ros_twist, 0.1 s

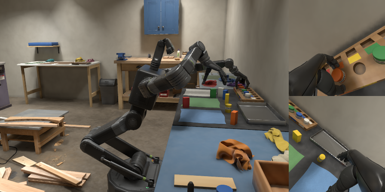R 484 -195 193, 0 0 -100, 100 0 0, 96, tips 15 -12 123, 21 106 124, 4 106 125, -13 107 122, -28 104 102. L 765 375 50, 1 1 -100, -100 -9 -1, 54, tips 15 -12 125, 24 -81 126, 7 -81 125, -10 -40 64, -21 -39 57. Base. Camera 320 -1647 459, -17 96 -24, 99 17 -2

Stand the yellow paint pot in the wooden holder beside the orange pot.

right_twist: {linear: {x: 0.000, y: 0.000, z: 0.000}, angular: {x: 0.00, y: 0.00, z: 0.00}}
right_gripper: {position: 0.096}
right_thumb: {thumb_x: 0.000, thumb_y: 0.000, thumb_z: 0.000}
right_index: {index_x: 0.000, index_y: 0.000, index_z: 0.000}
right_middle: {middle_x: 0.000, middle_y: 0.000, middle_z: 0.000}
right_ring: {ring_x: 0.000, ring_y: 0.000, ring_z: 0.000}
right_little: {little_x: 0.000, little_y: 0.000, little_z: 0.000}
left_twist: {linear: {x: 0.001, y: 0.001, z: 0.018}, angular: {x: 0.00, y: 0.00, z: 0.00}}
left_gripper: {position: 0.054}
left_thumb: {thumb_x: 0.000, thumb_y: 0.000, thumb_z: 0.000}
left_index: {index_x: 0.000, index_y: 0.000, index_z: 0.000}
left_middle: {middle_x: 0.000, middle_y: 0.000, middle_z: 0.000}
left_ring: {ring_x: 0.000, ring_y: 0.000, ring_z: 0.000}
left_little: {little_x: 0.000, little_y: 0.000, little_z: 0.000}
cmd_vel: {linear: {x: 0.000, y: 0.000}, angular: {z: 0.00}}
